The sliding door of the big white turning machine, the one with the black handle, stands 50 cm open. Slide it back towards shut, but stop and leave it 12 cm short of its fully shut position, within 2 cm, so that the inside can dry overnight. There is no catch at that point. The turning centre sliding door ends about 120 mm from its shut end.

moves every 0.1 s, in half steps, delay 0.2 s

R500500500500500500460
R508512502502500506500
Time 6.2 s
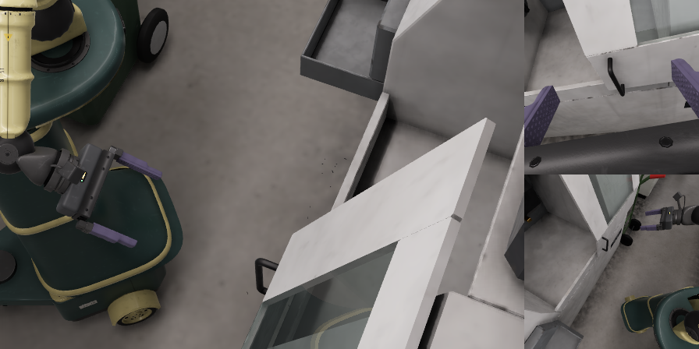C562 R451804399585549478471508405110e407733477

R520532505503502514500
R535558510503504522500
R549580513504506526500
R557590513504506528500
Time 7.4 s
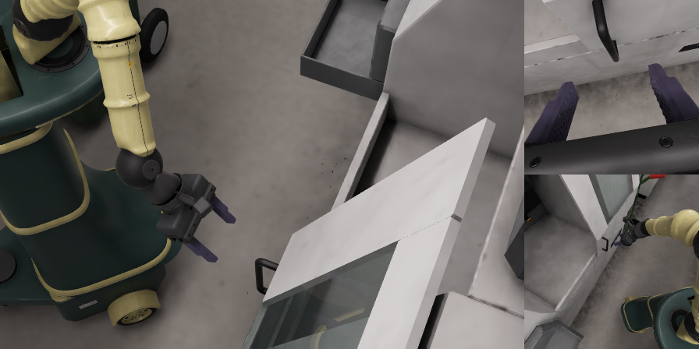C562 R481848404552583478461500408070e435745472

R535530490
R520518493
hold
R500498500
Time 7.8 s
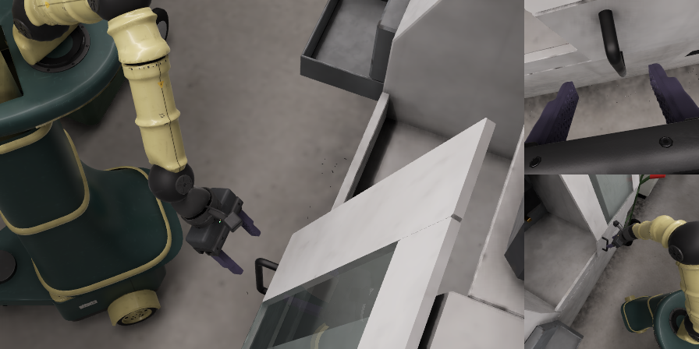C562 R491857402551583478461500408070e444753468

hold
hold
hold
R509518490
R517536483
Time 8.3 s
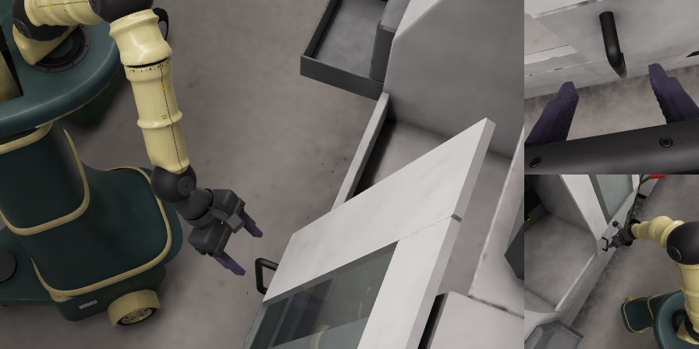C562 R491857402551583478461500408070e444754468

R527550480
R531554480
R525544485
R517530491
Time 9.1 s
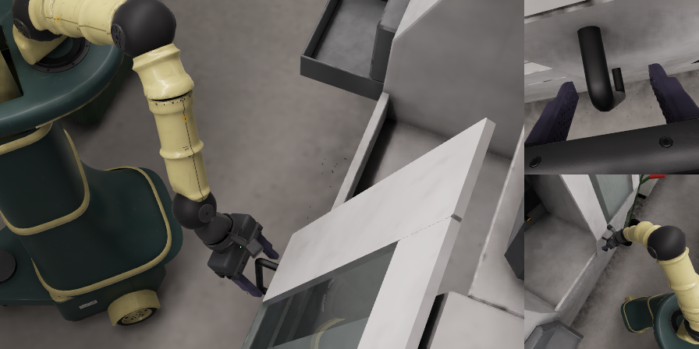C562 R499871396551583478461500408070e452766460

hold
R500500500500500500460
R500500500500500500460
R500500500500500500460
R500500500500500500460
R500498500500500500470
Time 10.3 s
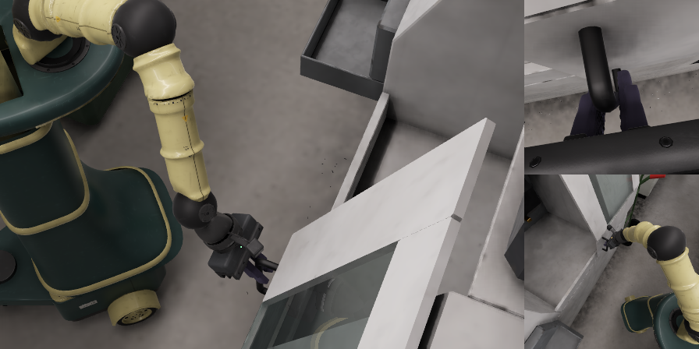C562 R499871396551583478461500408014e452766461

R519498547e505486520
R530498570
R537498590
R542498601
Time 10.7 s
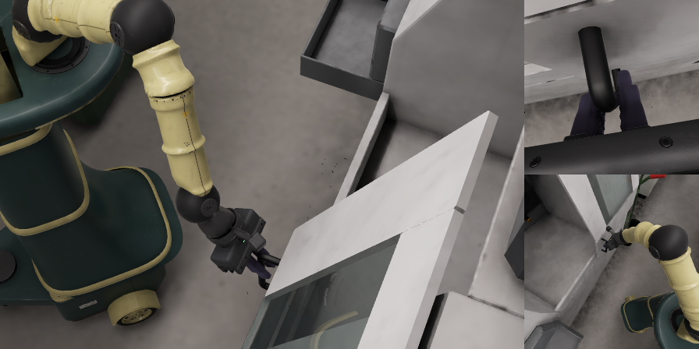C562 R501871400551583477460499408014e451765462

R544498605
R544498603
R542498603
R542498603
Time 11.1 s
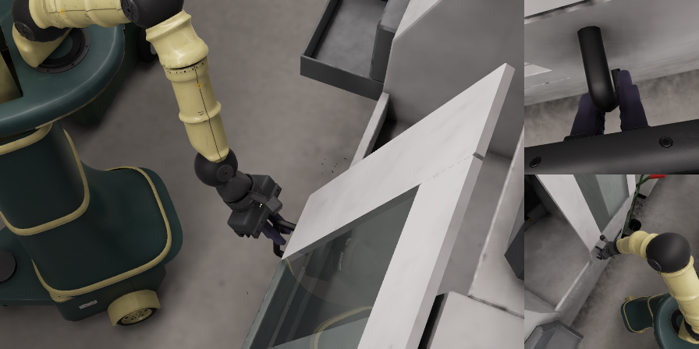C562 R508871418551583477459500409014e455761472

R544498605
R544498605
R544498605
R544498603
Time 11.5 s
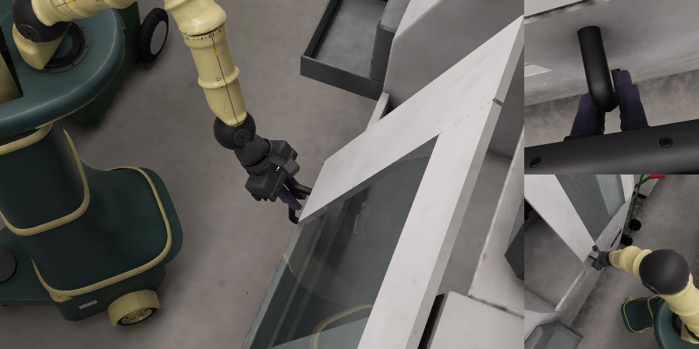C562 R516871437551583477459500409014e461759486

R544498603500496500500
R544498603
R544498603
R542498601
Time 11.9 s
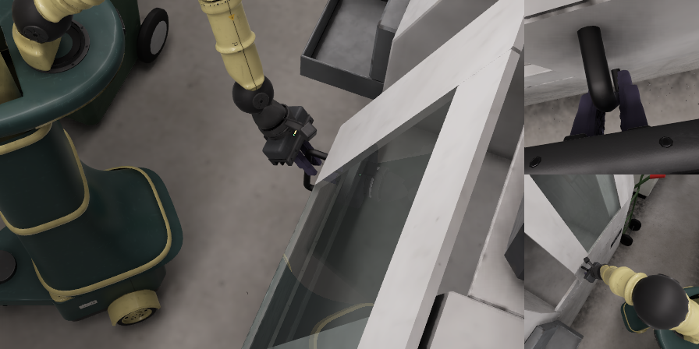C562 R524871456551583477459500409014e465758501

R541498595
R535498584
R530498570
R523498553
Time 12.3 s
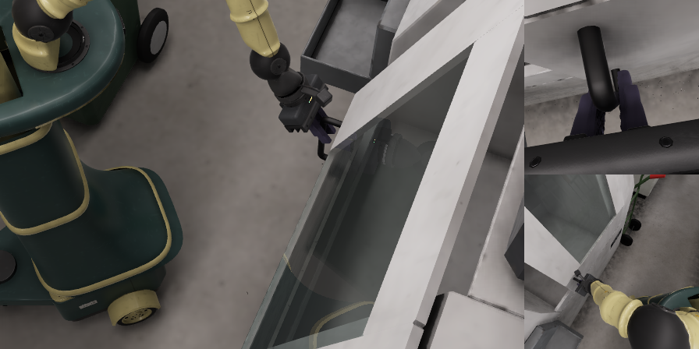C562 R532871474551583477459500409014e467759515

R518498539
R512498529
R509498519
hold
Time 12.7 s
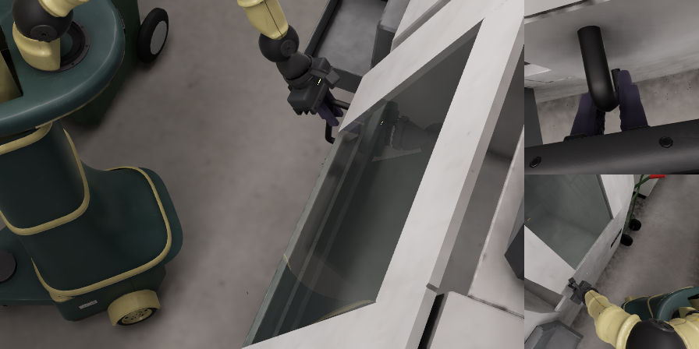C562 R536871483551583477459500409014e467760522

hold
hold
R504498508500498500540
R504498508500498500540
R500500504500498502540
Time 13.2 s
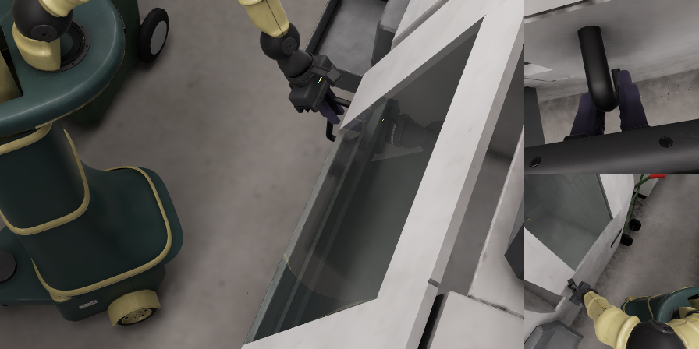C562 R536871484551583478460500409014e467760523

R500500498500498500522
R500498498500500500500
hold
R490492501
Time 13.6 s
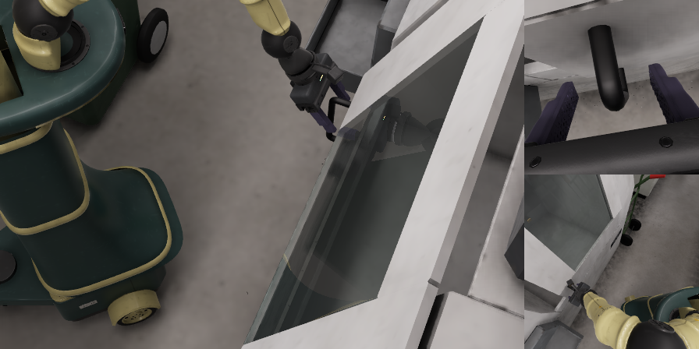C562 R537871485552583478461500408070e467760522

R476478501
R459460508
R443442519
R432434528
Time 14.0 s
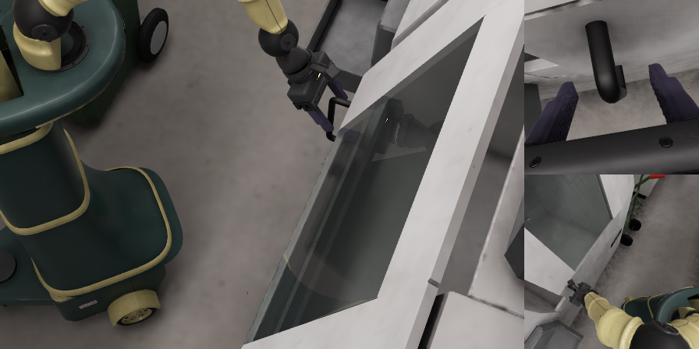C562 R534869485551583478461500408070e465758523

R428436530
R434446526
R449460521
R469476514
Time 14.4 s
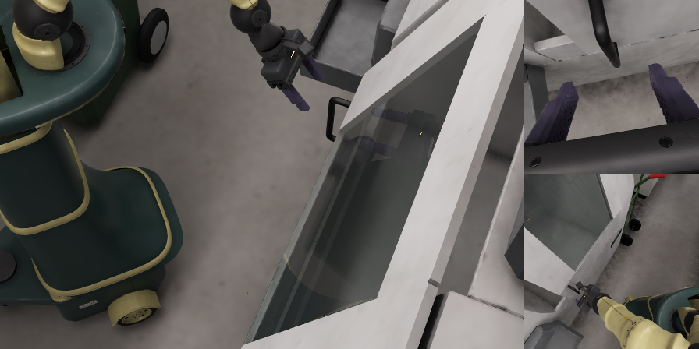C562 R521856490552583478461500408070e451745527

R488490505
hold
hold
hold
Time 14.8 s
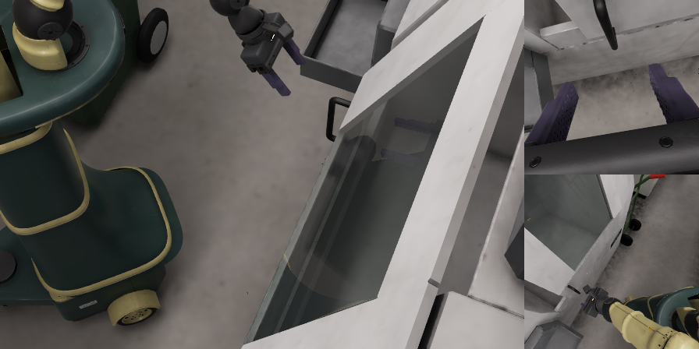C562 R513850494552583478461500408070e442739529

hold
hold
hold
hold
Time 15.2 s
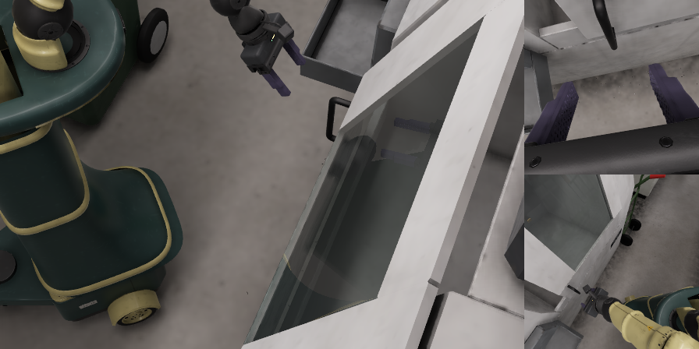C562 R513850493551583478461500408070e442739529

R498500500
hold
hold
R500500500
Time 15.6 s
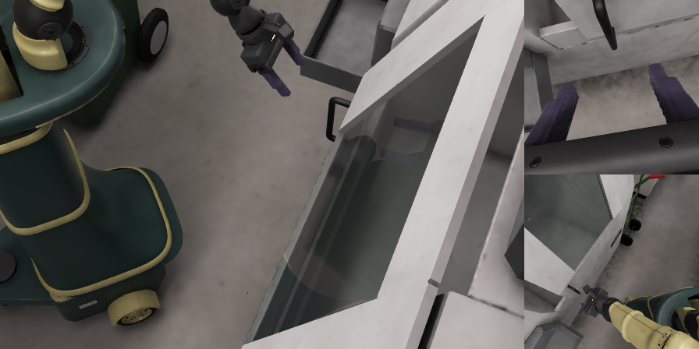C562 R513850493551583478461500408070e442739529

done
